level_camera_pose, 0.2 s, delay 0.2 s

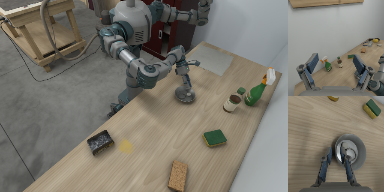R 285 694 651, 36 74 -57, -53 -34 -78, 24. L 378 261 826, 27 7 -96, -94 24 -25, 96. Base. Camera 1632, 1 77 63, 100 -1 0
R571674413536574443447466422024 L594565457527507404406524475096 B500500500

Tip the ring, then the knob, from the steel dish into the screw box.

R572676412537574444448466422024
